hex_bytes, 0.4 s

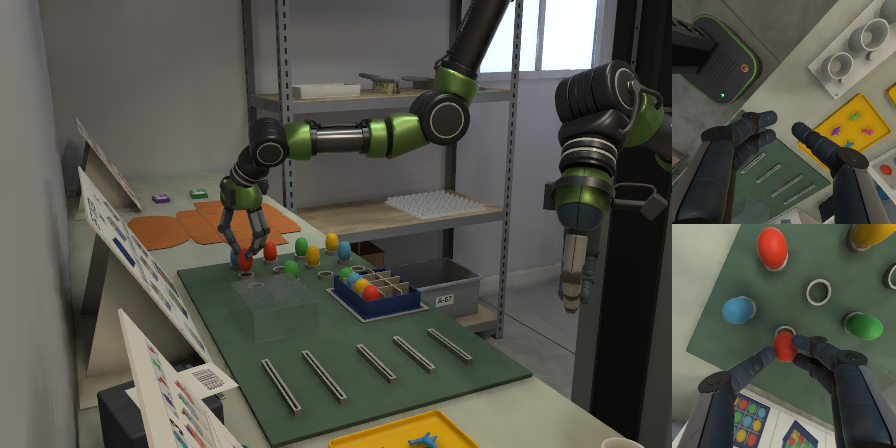R -197 392 1206, 0 100 0, 90 0 -43, 16, tips 0 -17 145, 12 16 146, -12 16 147. L 278 285 680, 0 100 0, -45 0 -89, 16, tips 0 17 146, 12 -16 146, -12 -16 146. Base. Camera 1266, 0 27 96, 100 2 0

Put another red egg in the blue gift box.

882BC06328027FE7C8FE48008198068007E87F9800800800800800800800800800E0B800800800800800800800800800800800800
